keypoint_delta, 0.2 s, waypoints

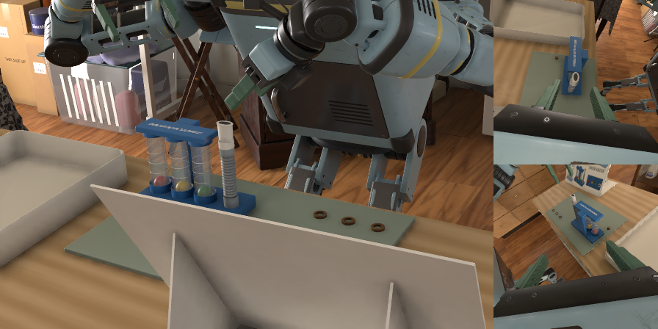R -212 399 1467, 41 60 -69, -87 2 -50, 110. L -25 425 1153, -56 71 43, 62 1 78, 57. Camera 657, -3 42 91, 100 6 0

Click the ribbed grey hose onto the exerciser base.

R500500500 L503490497503500505496501497
